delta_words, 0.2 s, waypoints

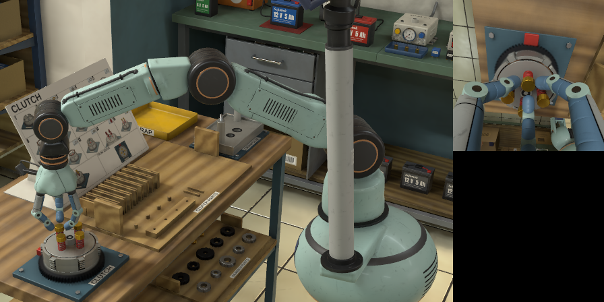R -351 931 1443, 0 100 0, 78 0 63, 25, tips 0 -21 146, 16 10 146, -18 10 146. Base. Camera 1049, 1 46 89, 100 -3 0

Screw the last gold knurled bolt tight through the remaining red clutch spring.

R up 4 ccw 11 open 2t500499500i503501500m499501501 B500500500
